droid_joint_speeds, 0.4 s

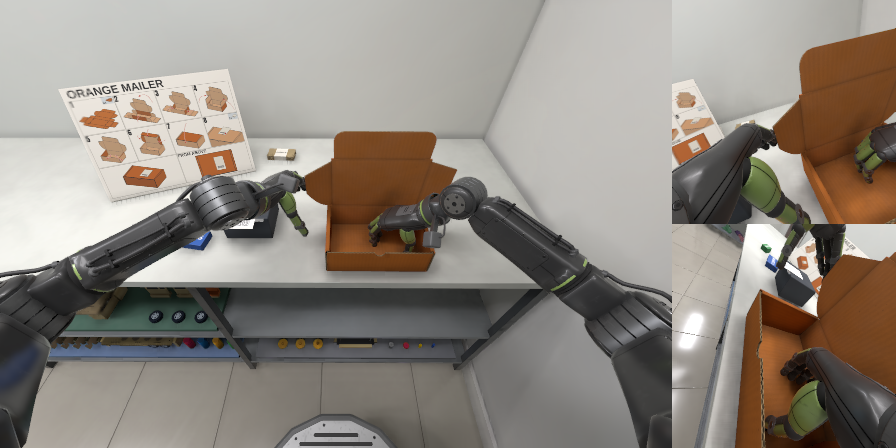R joints 49 40 -52 95 72 -64 -19, 510 -130 817, 0 0 -100, 51 86 1, 61, tips 15 8 124, 21 84 125, 4 84 125, -13 85 122, -28 87 109. L joints 56 41 -59 115 34 -61 75, 533 67 928, 20 -46 -87, -97 0 -23, 96, tips 15 13 122, 19 -106 124, 4 -107 125, -13 -108 121, -28 -103 103. Torso joints 369. Base. Head 0 47. Camera 101 1 1337, 68 0 -73, 0 -100 0

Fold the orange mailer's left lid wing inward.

[0.00, 0.00, 0.00, 0.00, 0.00, 0.00, 0.00, 0.53, -0.001, 0.003, -0.001, 0.000, 0.000, 0.000, 0.000, 0.000, 0.000, 0.000, 0.000, 0.000, 0.000, 0.000, 0.000, 0.00, -0.49, -0.28, 0.25, -0.80, -0.80, 0.41, 0.00, 0.000, 0.000, 0.000, 0.000, 0.000, 0.000, 0.000, 0.000, 0.000, 0.000, 0.000, 0.000, 0.000, 0.000, 0.000, 0.000, 0.000, 0.000, 0.000, 0.00, 0.00]
